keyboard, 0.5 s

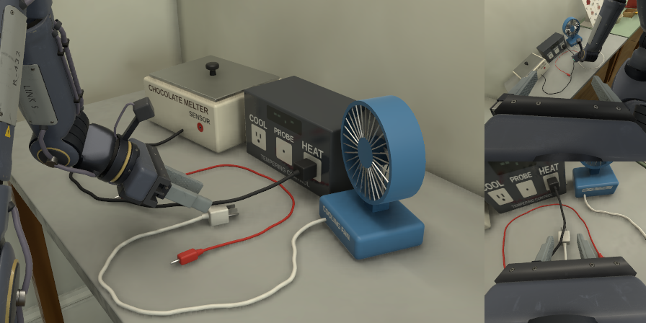R -86 461 789, 77 59 24, 30 0 -95, 46. L -500 137 851, 89 46 -1, -18 34 -92, 110. Camera 1347, -2 46 89, 100 4 0

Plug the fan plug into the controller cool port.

R> d52 f12 s20 x12
